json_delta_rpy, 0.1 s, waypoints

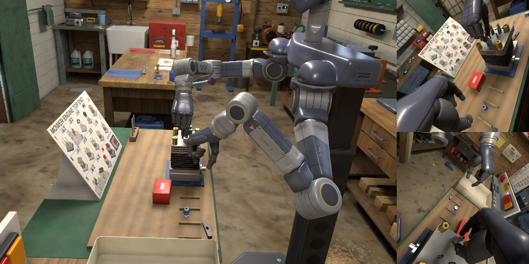R 444 24 216, 0 -1 -100, -1 100 -1, 7, tips 15 31 124, 15 63 125, 6 43 74, -10 40 66, -21 39 59. L 394 266 223, 0 0 -100, -82 57 0, 19, tips 14 -24 124, 15 -72 125, 6 -44 74, -10 -40 66, -21 -39 60. Base. Camera 456 1158 722, -4 -91 -41, -100 2 6

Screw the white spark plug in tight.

{"right": {"position": {"x": 0.0, "y": -0.1, "z": 0.0}, "rotation": {"roll": 0.0, "pitch": 0.1, "yaw": 26.0}, "grip": 0.03, "thumb": {"thumb_x": 0.0, "thumb_y": 4.0, "thumb_z": 0.0}, "index": {"index_x": 0.0, "index_y": -4.0, "index_z": 0.0}, "middle": {"middle_x": 0.3, "middle_y": 0.2, "middle_z": -0.3}, "ring": {"ring_x": 0.0, "ring_y": -0.6, "ring_z": 0.3}, "little": {"little_x": -0.1, "little_y": 0.1, "little_z": 0.4}}, "left": {"position": {"x": 0.0, "y": 0.9, "z": -0.4}, "rotation": {"roll": 0.0, "pitch": 0.0, "yaw": -0.5}, "thumb": {"thumb_x": 0.2, "thumb_y": 0.0, "thumb_z": 0.0}, "index": {"index_x": -0.2, "index_y": 0.3, "index_z": 0.5}, "middle": {"middle_x": 0.2, "middle_y": 0.0, "middle_z": -0.1}, "ring": {"ring_x": -0.2, "ring_y": 0.1, "ring_z": 0.1}, "little": {"little_x": 0.2, "little_y": 0.1, "little_z": 0.2}}, "base": {"forward": 0.5, "left": -0.2, "turn_left": 0.0}}
